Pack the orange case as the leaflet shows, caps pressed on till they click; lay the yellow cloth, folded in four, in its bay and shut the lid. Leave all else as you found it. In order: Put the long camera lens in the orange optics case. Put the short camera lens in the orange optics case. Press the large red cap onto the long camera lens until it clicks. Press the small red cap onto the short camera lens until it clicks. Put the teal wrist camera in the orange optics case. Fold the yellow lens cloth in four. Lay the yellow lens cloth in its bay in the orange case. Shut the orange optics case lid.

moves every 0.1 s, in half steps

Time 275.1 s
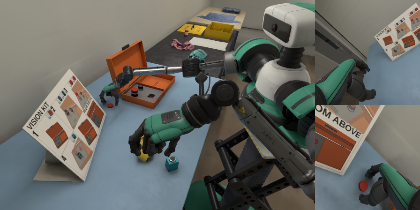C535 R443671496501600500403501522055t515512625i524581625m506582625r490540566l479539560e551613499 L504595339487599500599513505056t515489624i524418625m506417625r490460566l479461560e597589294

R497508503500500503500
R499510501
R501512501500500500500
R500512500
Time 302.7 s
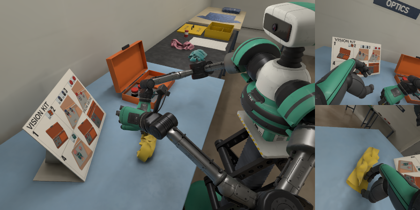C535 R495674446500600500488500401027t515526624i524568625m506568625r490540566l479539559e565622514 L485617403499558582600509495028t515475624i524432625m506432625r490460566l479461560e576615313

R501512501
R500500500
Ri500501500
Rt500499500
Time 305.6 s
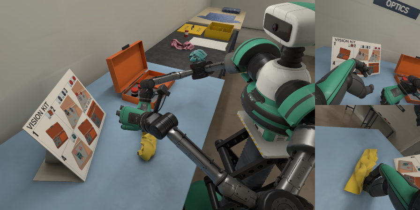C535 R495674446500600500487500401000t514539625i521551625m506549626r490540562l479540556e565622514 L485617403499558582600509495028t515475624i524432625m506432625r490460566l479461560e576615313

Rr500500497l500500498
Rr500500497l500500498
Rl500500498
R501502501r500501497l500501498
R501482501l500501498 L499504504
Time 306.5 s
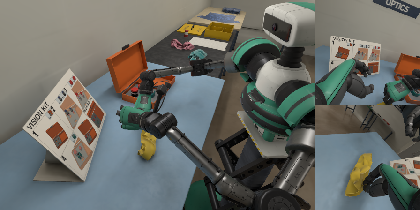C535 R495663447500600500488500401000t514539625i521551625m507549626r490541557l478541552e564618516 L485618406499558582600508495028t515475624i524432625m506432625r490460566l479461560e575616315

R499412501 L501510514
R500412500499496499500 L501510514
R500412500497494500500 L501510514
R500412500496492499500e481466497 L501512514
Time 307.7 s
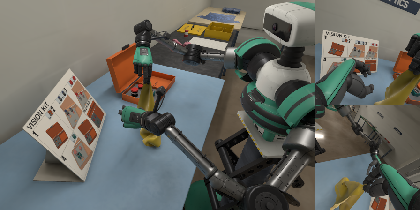C535 R495603446502599488511488401000t514539625i521551625m507549626r490543556l478542551e551598509 L485625415499558582600509495028t515475624i524432625m506432625r490460566l479461560e572620320

R499428499494488500500 L499508513
R500438500494490500500e486462482 L501506511
R500446500496492499500 L502506510
R500456500497492500500 L502506507
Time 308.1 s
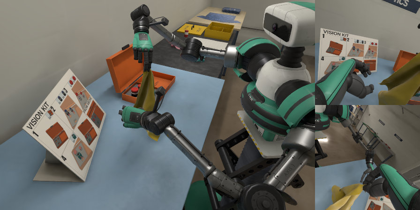C535 R494591445503599485518484403000t514539625i521551625m507549626r490543556l478542551e548590504 L485627418499558582600508495028t515475624i524432625m506432625r490460566l479461560e572621322

R500466500497494500500 L500504506
R499474499499496499500 L499502504
R499480499
R500490500500498500500
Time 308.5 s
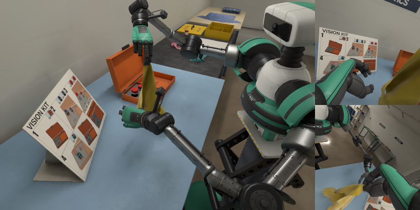C535 R494583445505598483521482404000t514539625i521551625m507549626r490543556l478542551e546586501 L485628419499558582600508495028t515475624i524432625m506432625r490460566l479461560e571621322

hold
L501500501501500501500
hold
hold
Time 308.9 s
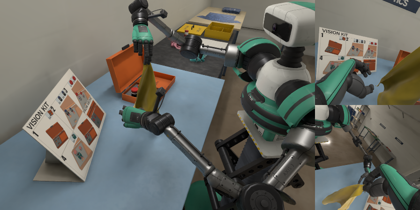C535 R494583445504598483522482404000t514539625i521551625m507549626r490543556l478542551e546586501 L485628419499557582599509495028t515475624i524432625m506432625r490460566l479461560e572622322

hold
hold
hold
hold
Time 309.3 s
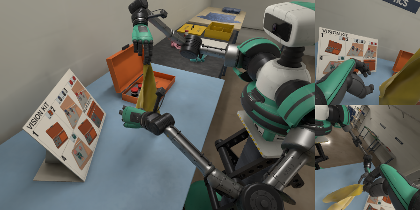C535 R494583445504598483522482404000t514539625i521551625m507549626r490543556l478542551e546586501 L485628419499557582599509495028t515475624i524432625m506432625r490460566l479461560e572622322

hold
hold
hold
hold
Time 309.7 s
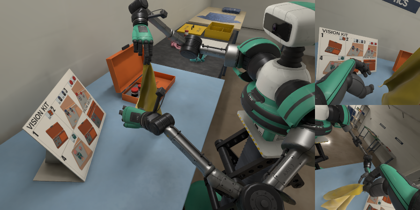C535 R494583445504598483522482404000t514539625i521551625m507549626r490543556l478542551e546586501 L485628419499557582599509495028t515475624i524432625m506432625r490460566l479461560e572622322

hold
hold
hold
hold
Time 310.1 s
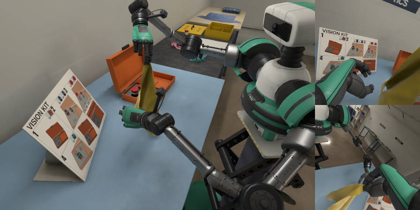C535 R494583445504598483522482404000t514539625i521551625m507549626r490543556l478542551e546586501 L485628419499557582599509495028t515475624i524432625m506432625r490460566l479461560e572622322

hold
hold
hold
hold
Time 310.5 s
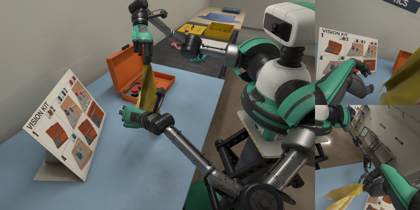C535 R494583445504598483522482404000t514539625i521551625m507549626r490543556l478542551e546586501 L485628419499557582599509495028t515475624i524432625m506432625r490460566l479461560e572622322

hold
hold
hold
hold
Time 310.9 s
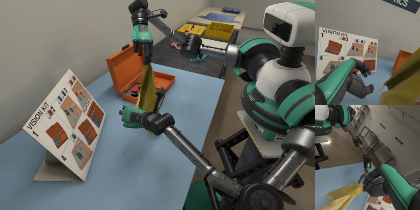C535 R494583445504598483522482404000t514539625i521551625m507549626r490543556l478542551e546586501 L485628419499557582599509495028t515475624i524432625m506432625r490460566l479461560e572622322

hold
hold
hold
hold
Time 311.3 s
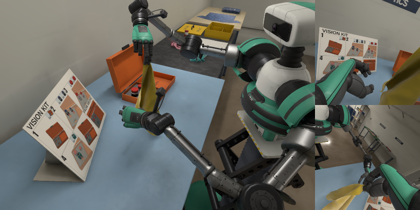C535 R494583445504598483522482404000t514539625i521551625m507549626r490543556l478542551e546586501 L485628419499557582599509495028t515475624i524432625m506432625r490460566l479461560e572622322

hold
hold
hold
hold
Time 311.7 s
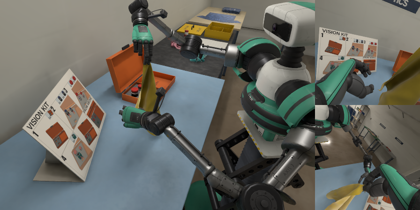C535 R494583445504598483522482404000t514539625i521551625m507549626r490543556l478542551e546586501 L485628419499557582599509495028t515475624i524432625m506432625r490460566l479461560e572622322

hold
hold
hold
hold
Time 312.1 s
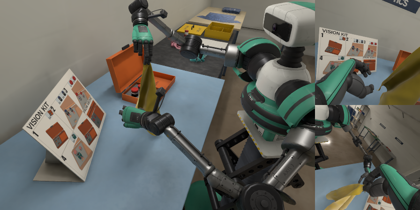C535 R494583445504598483522482404000t514539625i521551625m507549626r490543556l478542551e546586501 L485628419499557582599509495028t515475624i524432625m506432625r490460566l479461560e572622322

hold
hold
hold
hold
